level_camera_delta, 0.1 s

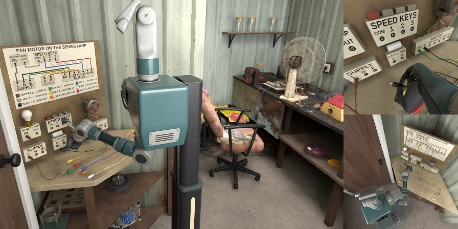R -575 644 1155, -60 76 -24, -18 17 97, 2, tips 18 34 107, 19 56 109, 7 45 63, -10 43 56, -22 42 51. Base. Camera 1520, 0 35 94, 100 0 0

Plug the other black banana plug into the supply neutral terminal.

R505494471483521504498t500508496i502491494m500500500r500500500l500500500 B500500500
